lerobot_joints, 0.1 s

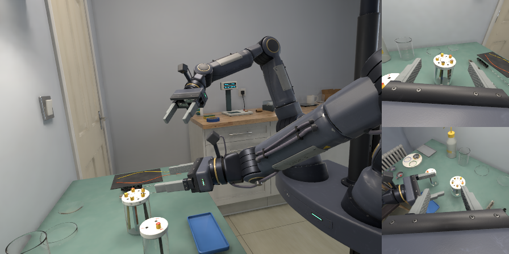R joints -16 12 -8 97 33 35 116, 550 -91 289, 57 60 -56, 71 -70 -2, 62. L joints 17 46 39 114 2 -44 132, 603 24 153, 89 -42 -18, -42 -91 0, 96. Torso joints 480. Camera 641 574 391, -19 -96 -19, -97 21 -8
{"right_j1.pos": -16.2, "right_j2.pos": 12.0, "right_j3.pos": -8.2, "right_j4.pos": 97.3, "right_j5.pos": 32.5, "right_j6.pos": 34.5, "right_j7.pos": 116.0, "right_grip.pos": 57, "left_j1.pos": 16.5, "left_j2.pos": 46.5, "left_j3.pos": 38.7, "left_j4.pos": 114.5, "left_j5.pos": 1.6, "left_j6.pos": -44.4, "left_j7.pos": 131.6, "left_grip.pos": 87, "t1.pos": 479.6}

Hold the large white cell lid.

{"right_j1.pos": -17.9, "right_j2.pos": 21.7, "right_j3.pos": -9.6, "right_j4.pos": 87.7, "right_j5.pos": 27.4, "right_j6.pos": 38.8, "right_j7.pos": 119.4, "right_grip.pos": 57, "left_j1.pos": 16.9, "left_j2.pos": 48.7, "left_j3.pos": 38.3, "left_j4.pos": 114.0, "left_j5.pos": -0.1, "left_j6.pos": -45.5, "left_j7.pos": 131.6, "left_grip.pos": 87, "t1.pos": 479.6}
